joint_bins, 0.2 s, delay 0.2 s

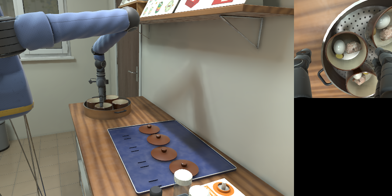R joints 101 5 -116 99 -66 8 126, 678 126 120, -2 -3 -100, 55 83 -3, 152, tips 0 -91 177, 15 89 179, -15 88 179. Torso joints 788. Base. Camera -81 -1188 599, 64 71 -29, 74 -67 2

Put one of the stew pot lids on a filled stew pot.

130 137 126 133 129 127 116 229 128 136 128 128 121 128 128 122 128 128 128 128 128
